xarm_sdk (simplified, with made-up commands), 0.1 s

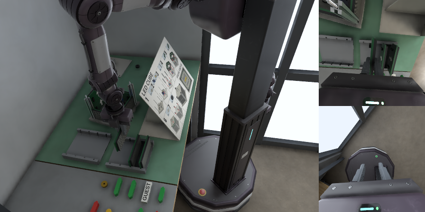R -41 -259 591, 0 0 -100, -100 0 0, 40. L 102 499 949, 1 0 -100, -77 -63 0, 11. Base. Camera -521 695 1724, 59 -37 -72, -59 -80 -8
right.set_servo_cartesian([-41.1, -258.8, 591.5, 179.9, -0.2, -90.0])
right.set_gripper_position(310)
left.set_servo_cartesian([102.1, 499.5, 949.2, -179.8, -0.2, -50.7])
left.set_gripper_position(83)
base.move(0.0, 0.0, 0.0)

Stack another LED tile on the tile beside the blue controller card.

right.set_servo_cartesian([-40.8, -258.6, 591.5, 179.8, -0.2, -90.0])
left.set_servo_cartesian([138.8, 475.5, 982.5, -179.8, -0.2, -52.7])
left.set_gripper_position(0)
